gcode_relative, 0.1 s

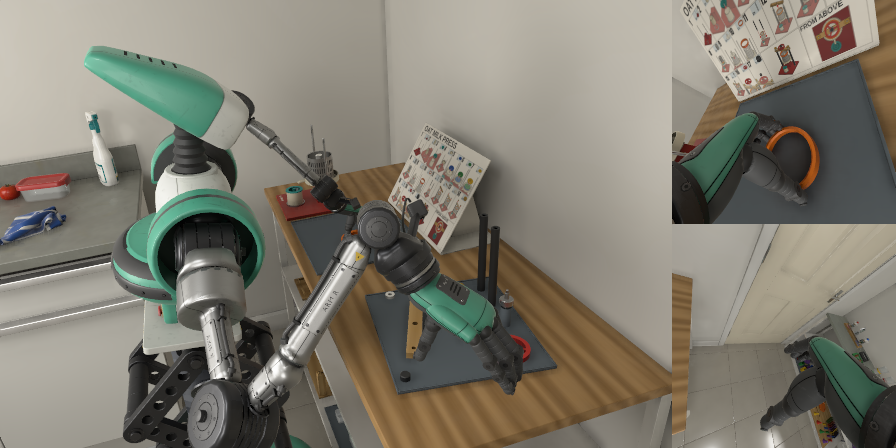R 334 -561 326, -1 0 -100, 77 -64 0, 96, tips 15 -12 123, 21 106 124, 4 106 125, -13 107 122, -28 104 102. L 475 372 25, 0 0 -100, -87 -48 -1, 96, tips 15 11 123, 21 -100 125, 4 -100 126, -13 -94 121, -28 -94 107. Base. Camera 58 -1062 816, 21 87 -44, 96 -28 -8

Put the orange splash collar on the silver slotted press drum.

T2 G91 G1 X2.0 Y5.3 Z11.1 A0.0 B0.0 C0.0 S80.7
T2 M100 (ring) -0.1 -1.1 -0.1
